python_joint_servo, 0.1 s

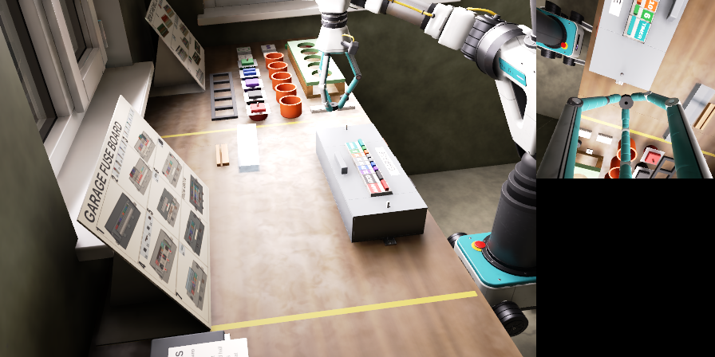R joints 129 37 -88 96 -72 102 -109, 559 -93 122, 0 0 -100, 98 -18 0, 21, tips 0 -16 199, 16 8 200, -15 8 200. Torso joints 132. Base. Camera 818 1018 666, -6 -83 -56, -99 11 -6
arm.servo_j([2.248, 0.651, -1.536, 1.678, -1.258, 1.785, -1.894])
arm.gripper.move(0.021)
arm.move_thumb(0.000, -0.016, 0.199)
arm.move_index(0.016, 0.008, 0.200)
arm.move_middle(-0.015, 0.008, 0.200)
torso.move(0.132)
base.move(0.000, 0.000, 0.000)

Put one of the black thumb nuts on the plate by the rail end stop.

arm.servo_j([2.237, 0.611, -1.503, 1.669, -1.256, 1.802, -2.276])
arm.gripper.move(0.006)
arm.move_thumb(0.000, -0.008, 0.197)
arm.move_index(-0.001, -0.002, 0.193)
arm.move_middle(-0.001, 0.002, 0.196)
torso.move(0.131)
